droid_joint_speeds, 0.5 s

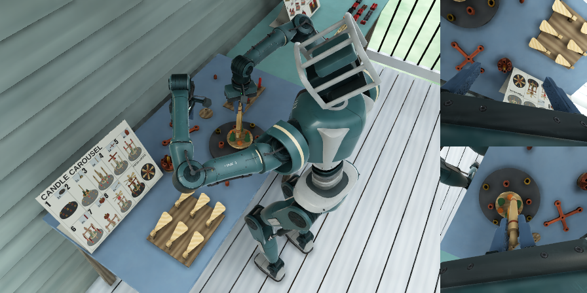R joints 120 -8 -92 87 120 -86 119, 315 134 294, 0 0 -100, 43 90 0, 17. L joints 117 74 -90 111 -73 111 -110, 369 359 314, 0 0 -100, -50 87 0, 110. Torso joints 408. Base. Camera -324 835 1249, 46 -43 -78, -68 -73 0

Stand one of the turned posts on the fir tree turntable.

[-0.11, -0.06, -0.15, 0.34, -0.16, 0.30, 0.31, 1.00, 0.00, 0.00, 0.00, 0.00, 0.00, 0.00, 0.00, 0.00, -0.001, 0.000, 0.000, 0.000]
